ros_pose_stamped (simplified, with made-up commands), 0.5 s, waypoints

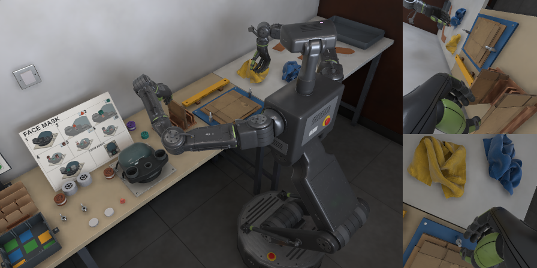R 500 -256 171, 11 61 -79, -14 -78 -62, 16, tips 15 31 125, 21 62 126, 4 62 125, -12 63 122, -28 65 109. L 567 309 207, 40 0 -92, 10 99 5, 27, tips 15 -26 124, 21 -68 125, 4 -68 125, -13 -69 121, -27 -71 110. Base. Camera -506 902 1128, 58 -44 -69, -65 -76 -7
right_pose: {position: {x: 0.4995, y: -0.2558, z: 0.1709}, orientation: {x: -0.942, y: 0.086, z: -0.029, w: 0.324}}
right_gripper: {position: 0.0158}
right_thumb: {thumb_x: 0.0148, thumb_y: 0.0312, thumb_z: 0.1246}
right_index: {index_x: 0.0208, index_y: 0.0617, index_z: 0.1255}
right_middle: {middle_x: 0.0043, middle_y: 0.0623, middle_z: 0.1250}
right_ring: {ring_x: -0.0123, ring_y: 0.0628, ring_z: 0.1217}
right_little: {little_x: -0.0279, little_y: 0.0651, little_z: 0.1093}
left_pose: {position: {x: 0.5670, y: 0.3088, z: 0.2070}, orientation: {x: 0.052, y: 0.978, z: 0.012, w: 0.204}}
left_gripper: {position: 0.0270}
left_thumb: {thumb_x: 0.0147, thumb_y: -0.0261, thumb_z: 0.1244}
left_index: {index_x: 0.0210, index_y: -0.0680, index_z: 0.1253}
left_middle: {middle_x: 0.0042, middle_y: -0.0681, middle_z: 0.1252}
left_ring: {ring_x: -0.0125, ring_y: -0.0686, ring_z: 0.1214}
left_little: {little_x: -0.0274, little_y: -0.0708, little_z: 0.1095}
base: {forward: 0.0000, left: 0.0000, turn_left: 0.000}

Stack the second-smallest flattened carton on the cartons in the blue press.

right_pose: {position: {x: 0.4996, y: -0.2559, z: 0.1707}, orientation: {x: -0.942, y: 0.086, z: -0.028, w: 0.325}}
right_gripper: {position: 0.0163}
right_thumb: {thumb_x: 0.0147, thumb_y: 0.0312, thumb_z: 0.1242}
right_index: {index_x: 0.0208, index_y: 0.0615, index_z: 0.1253}
right_middle: {middle_x: 0.0042, middle_y: 0.0626, middle_z: 0.1258}
right_ring: {ring_x: -0.0123, ring_y: 0.0633, ring_z: 0.1217}
right_little: {little_x: -0.0278, little_y: 0.0653, little_z: 0.1093}
left_pose: {position: {x: 0.5783, y: 0.3270, z: 0.2122}, orientation: {x: 0.003, y: 0.983, z: 0.001, w: 0.186}}
left_gripper: {position: 0.0266}
left_thumb: {thumb_x: 0.0148, thumb_y: -0.0259, thumb_z: 0.1244}
left_index: {index_x: 0.0209, index_y: -0.0672, index_z: 0.1254}
left_little: {little_x: -0.0273, little_y: -0.0702, little_z: 0.1095}
